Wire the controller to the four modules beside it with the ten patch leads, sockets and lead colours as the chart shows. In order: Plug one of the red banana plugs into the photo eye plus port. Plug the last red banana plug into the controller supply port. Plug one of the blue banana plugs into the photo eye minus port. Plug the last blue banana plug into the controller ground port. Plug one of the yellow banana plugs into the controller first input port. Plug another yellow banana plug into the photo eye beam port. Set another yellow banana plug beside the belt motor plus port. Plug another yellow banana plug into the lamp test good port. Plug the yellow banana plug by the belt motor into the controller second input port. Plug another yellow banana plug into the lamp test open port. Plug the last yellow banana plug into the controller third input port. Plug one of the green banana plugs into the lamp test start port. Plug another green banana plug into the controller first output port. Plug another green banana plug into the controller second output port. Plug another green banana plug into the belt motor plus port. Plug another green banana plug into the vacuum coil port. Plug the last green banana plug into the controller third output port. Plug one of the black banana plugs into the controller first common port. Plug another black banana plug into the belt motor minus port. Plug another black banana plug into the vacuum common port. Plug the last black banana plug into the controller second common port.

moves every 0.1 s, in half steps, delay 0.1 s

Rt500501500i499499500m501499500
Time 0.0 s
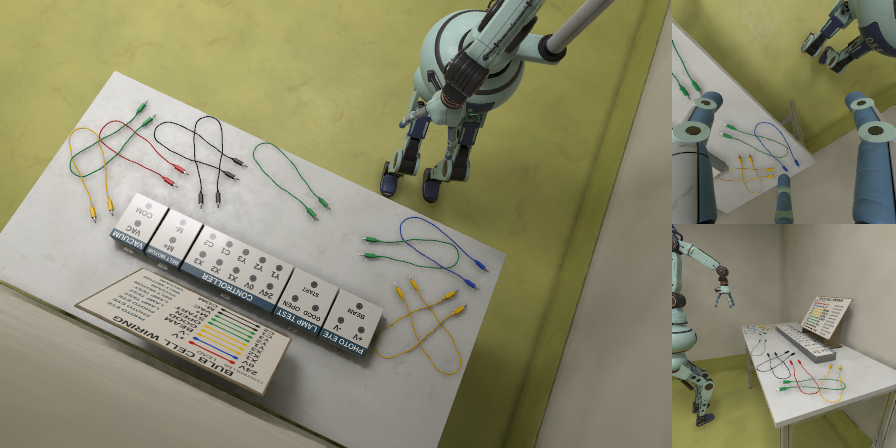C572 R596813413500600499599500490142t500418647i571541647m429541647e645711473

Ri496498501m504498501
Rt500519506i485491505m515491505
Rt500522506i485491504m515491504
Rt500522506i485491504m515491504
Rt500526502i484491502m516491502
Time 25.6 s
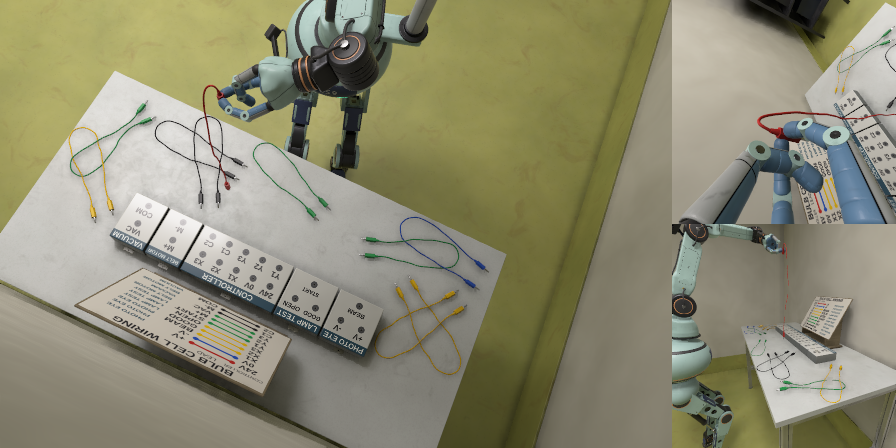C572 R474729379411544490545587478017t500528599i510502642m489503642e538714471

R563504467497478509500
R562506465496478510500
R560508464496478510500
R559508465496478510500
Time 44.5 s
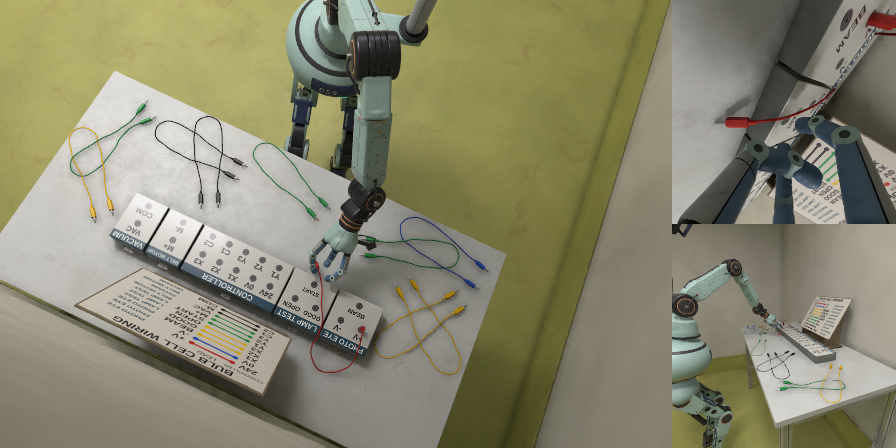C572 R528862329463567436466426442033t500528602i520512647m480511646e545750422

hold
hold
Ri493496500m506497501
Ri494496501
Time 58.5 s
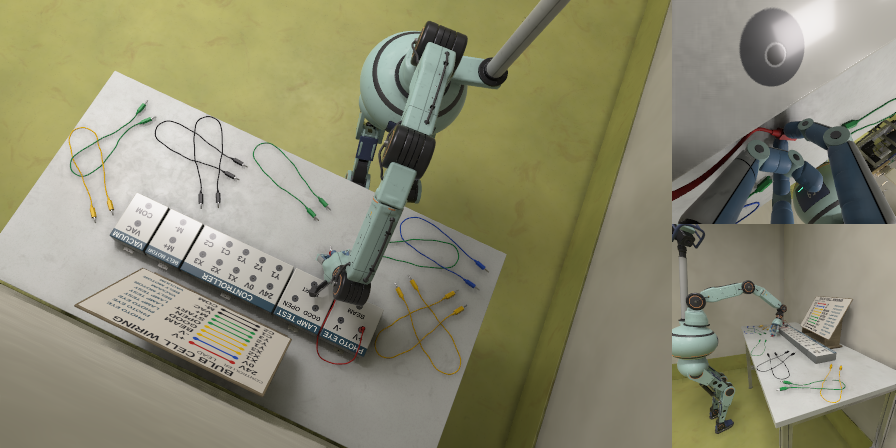C572 R536878341491587549484450585018t500527600i510503642m488502643e569779380

R500470500
R500458500
R500452500
R500448500
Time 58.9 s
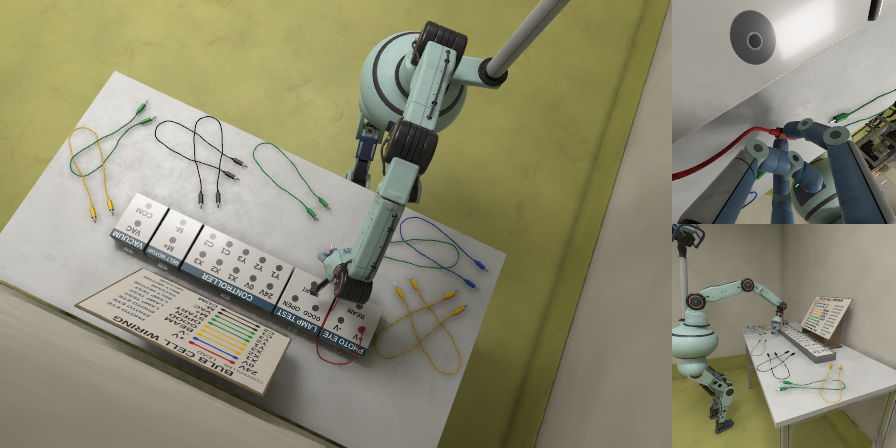C572 R537871341491587549484450585017t500527599i510502642m488502643e569775381

R500454500
R499472499
hold
R500500500
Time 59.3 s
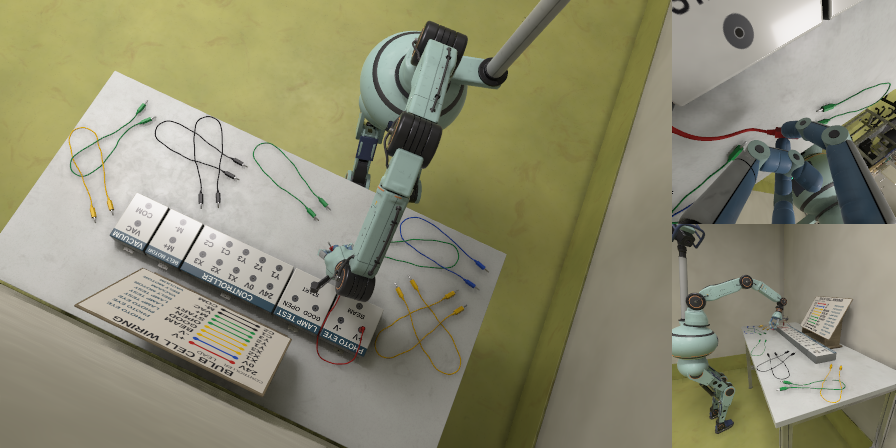C572 R536863341491587549484450585016t500527599i509499640m490505643e570770383

hold
R501494499500502500500
R503468494492504500500
R503438489479504499500
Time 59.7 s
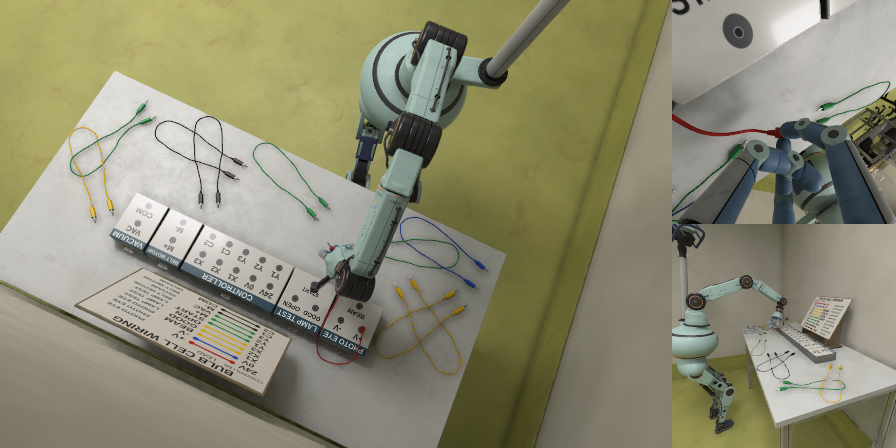C572 R537862341492587549485451586016t500527599i509499640m490505643e570770383

R504412487470506496500
R505400486466508498500
R504396484463510498500
R503400486465510496500
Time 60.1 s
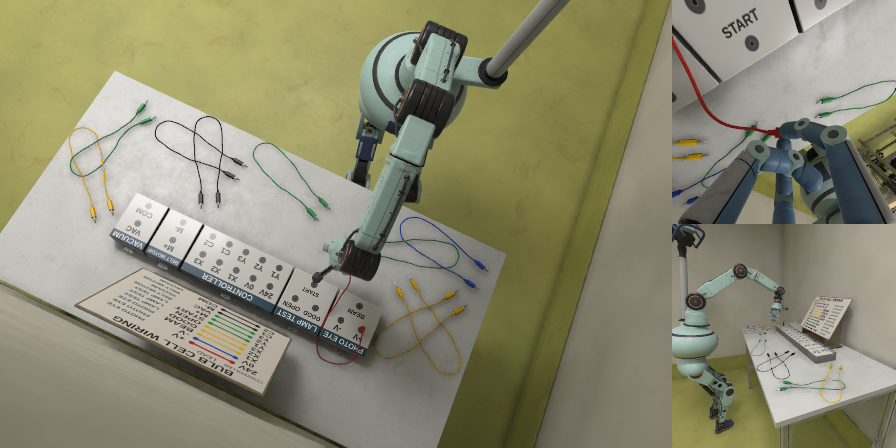C572 R538843337495596527489472595016t500527600i509499640m490506643e572752392

R501402484463508495500
R501406487462508496500
R501408487462508496500
R500410489463508498500
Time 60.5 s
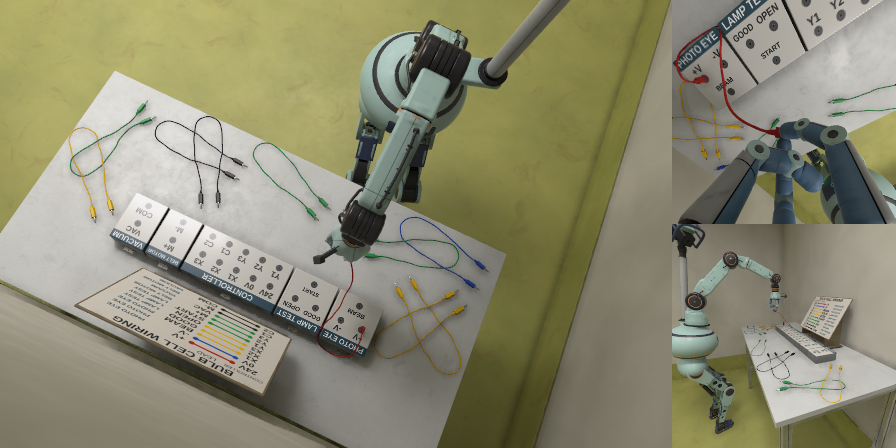C572 R538822333498600499495501600016t500527599i508498640m490506643e575734406

R497412492463510498500
R491422497462510496500
R480468514463508495500
R471518530463508495500
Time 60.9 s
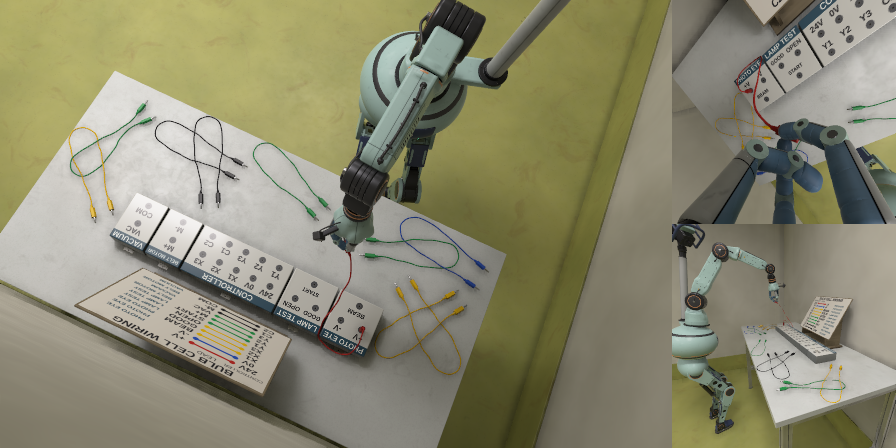C572 R537804332499596471502529596016t500527599i508498639m490507643e579723420

R469554534462508496500
R474574536463508498500t500500499
R476580533466508498500
R473576530466508498500
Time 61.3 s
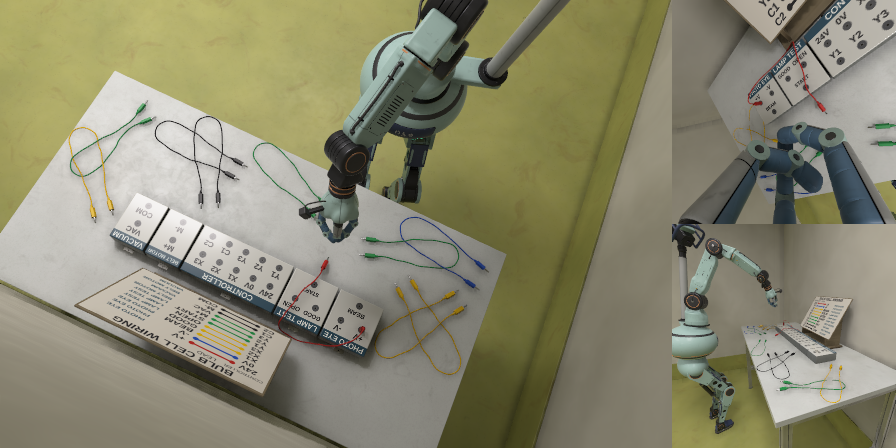C572 R531816338500584446509554584010t500527599i503498637m494505640e579719429

R469574529466508498500
R466574526466508498500t500500501
R456574522465508496500
R442572516463508498500t500501502
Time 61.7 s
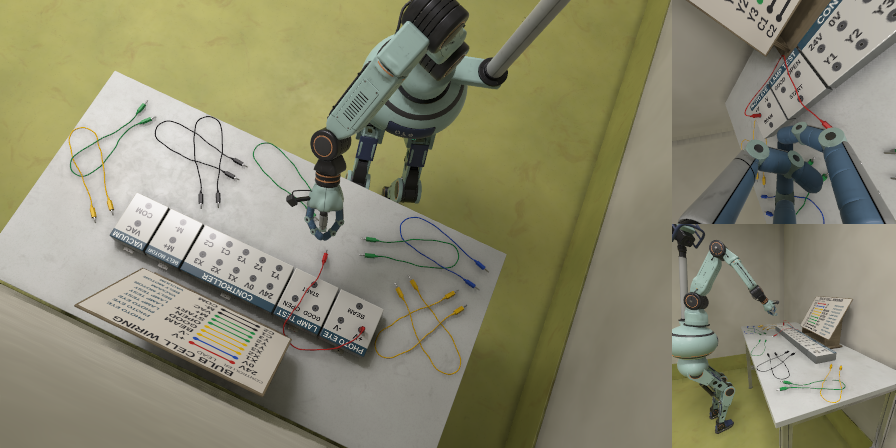C572 R524832344498568427515573567010t500527599i503498637m494505640e571723426

R425564511462510499500
R412552501462510499500t500501502
R412544490462508499500t500500501
R426540475467508499500t500499498
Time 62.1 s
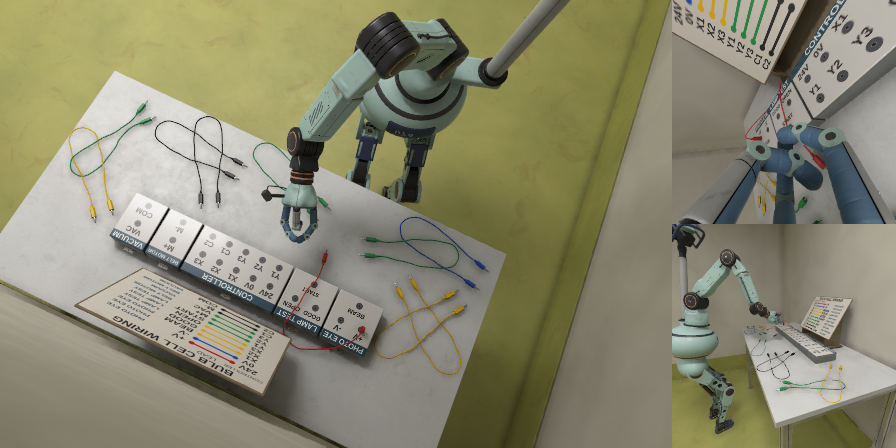C572 R506845345493546411520588544011t500528601i503498637m494505640e550738419

R450536465476506499500
R477530458
R495520465
R501508482
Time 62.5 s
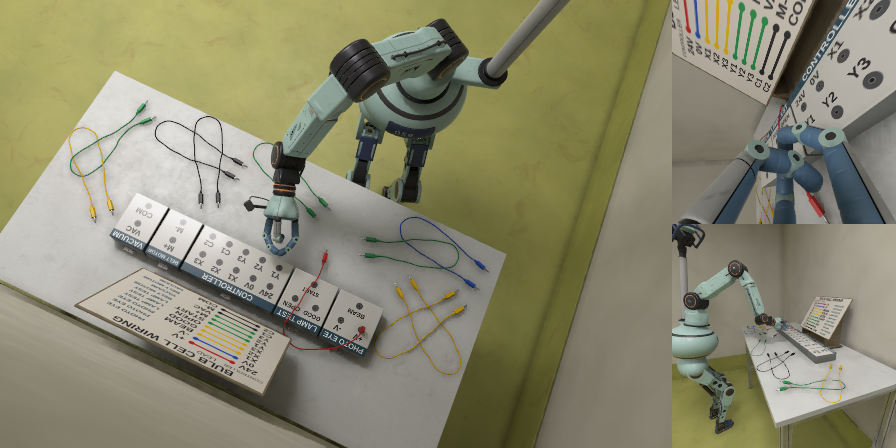C572 R497852337491533406522593530010t500527599i503498637m494505640e538754414

Rt500500501
hold
Rt500501502
Rt500501502i511510507m486506506
hold
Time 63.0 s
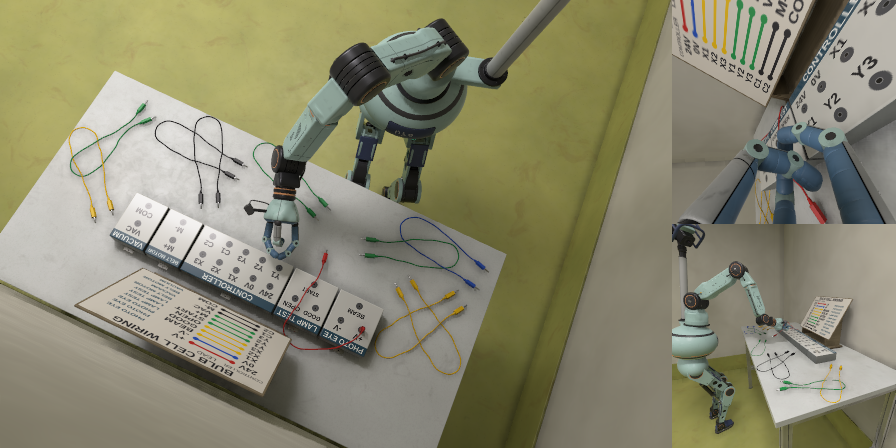C572 R497853336491533406522593530010t500528600i503498637m494505640e538755413

Rt500500498i512509507
Rt500499497i510506504
Rt500499498
hold
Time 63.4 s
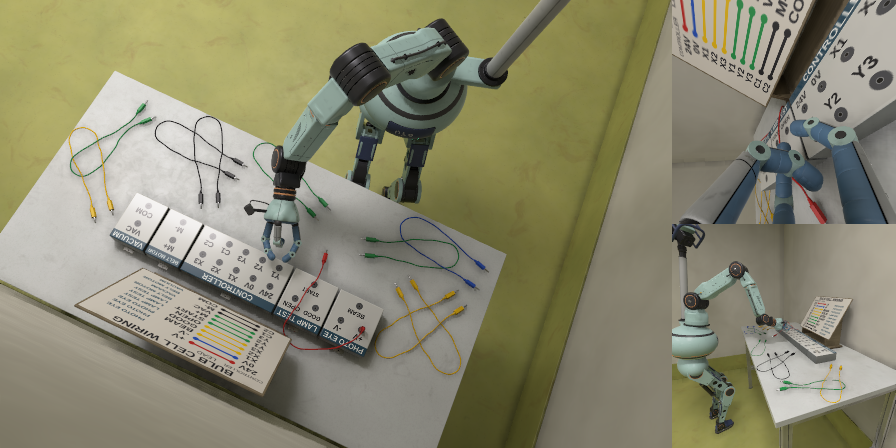C572 R497853336491533406522593530029t500528600i516509645m481511646e538755413

hold
Rt500500501
hold
Rt500501502
Rt500501502
Rt500501502
hold
R510502501507500498500i500500501
R524504501523500497500
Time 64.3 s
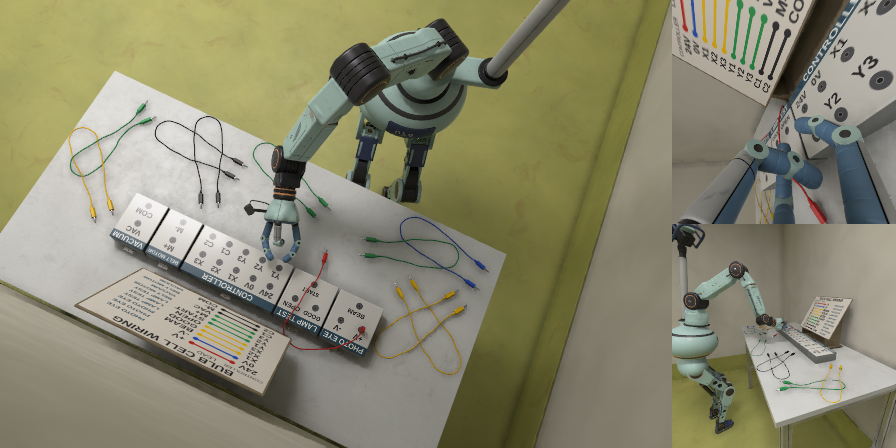C572 R497852336491533406522593530033t500529602i520511646m481511646e538755413

R535506501534500497500
R537506502537500497500
R534506500540498497500
R531506500540498497500
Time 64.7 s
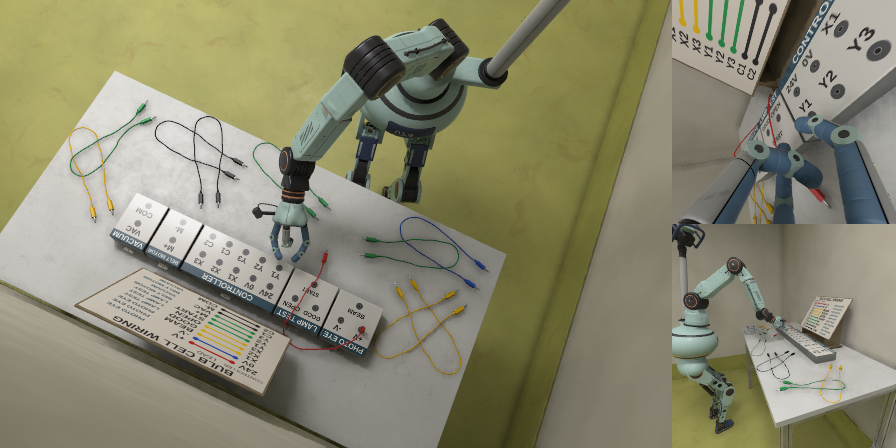C572 R504854336492552415524584549033t500529602i520511647m480511646e546747412

R530506501538500495500
R531506500538500495500
R530506498538500498500
R528504500537498497500
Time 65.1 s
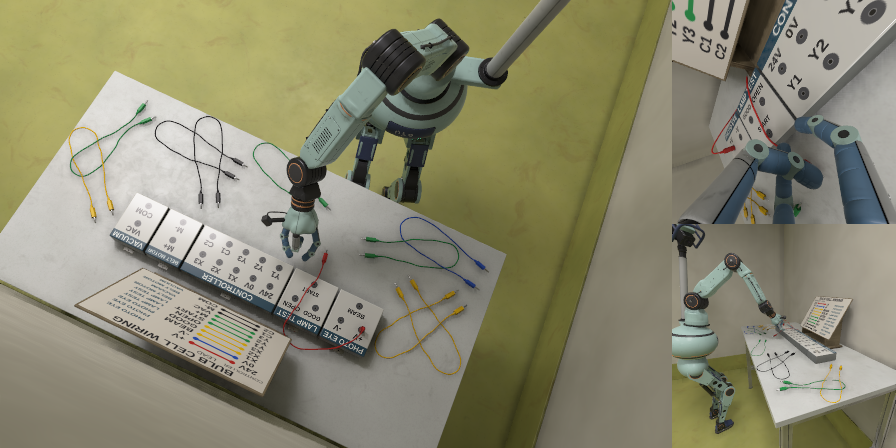C572 R511857337494574433526566571033t500529602i520511647m480511646e554741412

R528506500538498495500
R530508498538500495500
R530508498537500497500
R528508500538500498500
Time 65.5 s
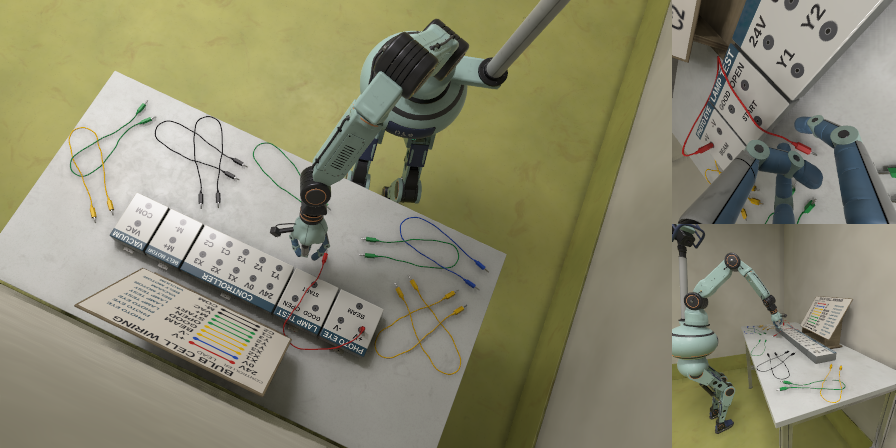C572 R518859337498591459527540587033t500529602i520511647m480511646e561740408

R530510501540500497500
R530512501540500497500
R531514500540500497500
R531516500537500497500
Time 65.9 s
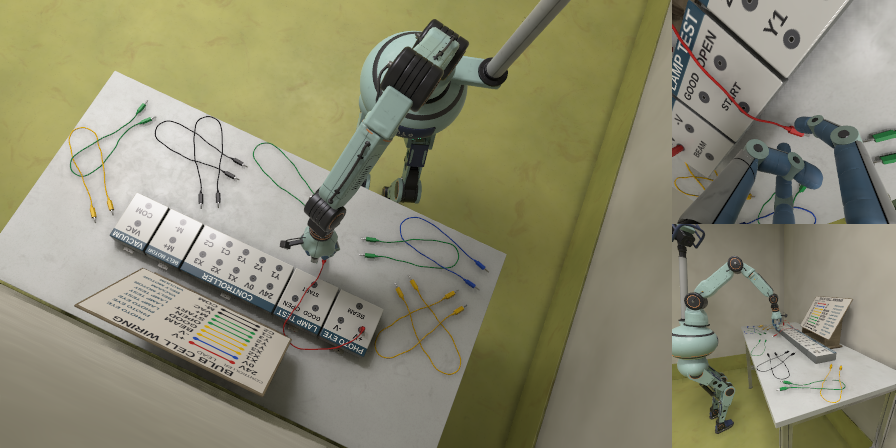C572 R524861338500599483527516595033t500529602i520511647m480511646e563744403

R525522500531500497500
R513534501521500498500
R504532501510500498500
R501516501
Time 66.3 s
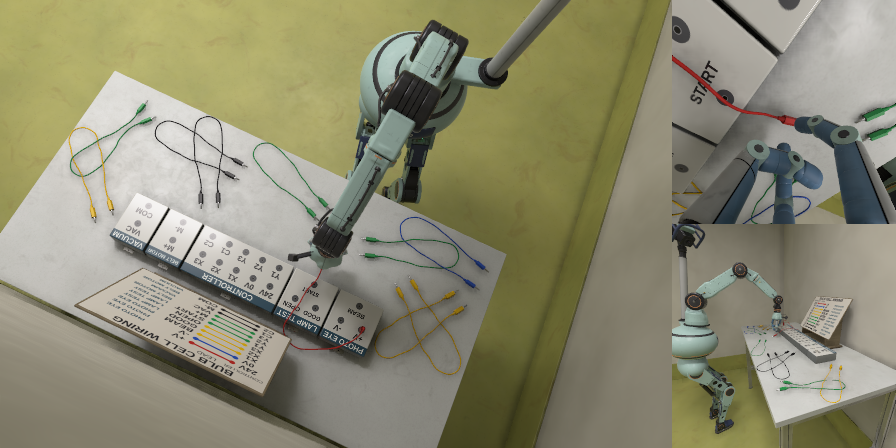C572 R529866338502600506527494596033t500529602i520511647m480511646e564752395

hold
hold
hold
R501522504503498500500
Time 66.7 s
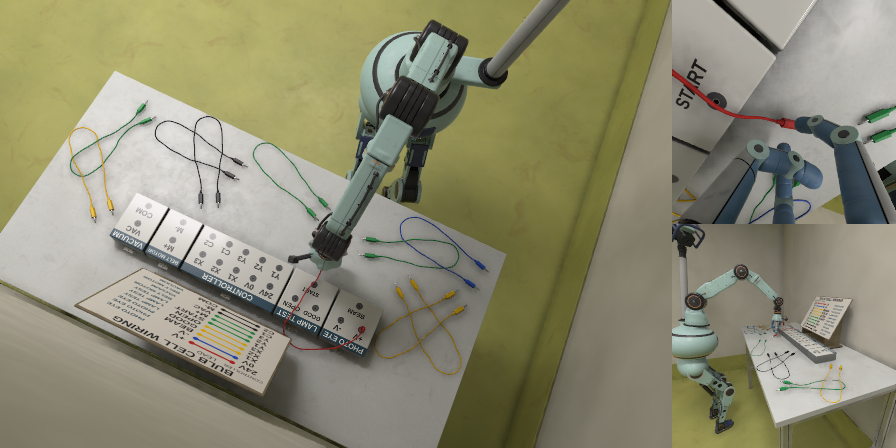C572 R530868339502600507527493596033t500529602i520511647m480511646e563754394

R504542510
R504542510503498500500
R504530507501498499500
R503518503501498499500
